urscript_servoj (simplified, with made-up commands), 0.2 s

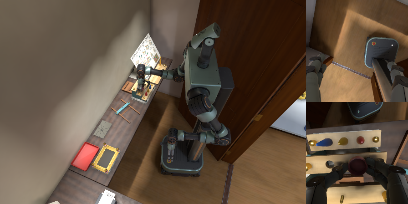R joints 7 8 96 9 -102 -69, 456 -281 124, 1 1 -100, 35 94 1, 34, tips 0 -26 145, 12 25 147, -12 25 146. L joints -43 8 126 1 -83 97, 187 282 73, 0 9 -100, 3 -100 -9, 126, tips 0 75 145, 12 -74 147, -12 -74 147. Torso joints 929. Base. Camera 292 873 1513, 3 -59 -81, -100 -7 1
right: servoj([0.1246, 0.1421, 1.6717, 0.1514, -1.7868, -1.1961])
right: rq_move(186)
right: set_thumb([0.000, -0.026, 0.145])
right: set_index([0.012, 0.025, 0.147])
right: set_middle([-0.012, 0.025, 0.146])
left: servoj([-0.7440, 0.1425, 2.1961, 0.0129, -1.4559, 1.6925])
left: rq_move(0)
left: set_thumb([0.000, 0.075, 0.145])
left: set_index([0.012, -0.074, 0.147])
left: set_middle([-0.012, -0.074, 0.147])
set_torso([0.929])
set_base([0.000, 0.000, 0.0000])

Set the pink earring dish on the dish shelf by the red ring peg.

right: servoj([0.1219, 0.1399, 1.6598, 0.1484, -1.7718, -1.1984])
right: rq_move(215)
right: set_thumb([0.000, -0.014, 0.142])
right: set_index([0.012, 0.015, 0.144])
right: set_middle([-0.012, 0.016, 0.143])
set_base([0.000, 0.000, -0.0001])
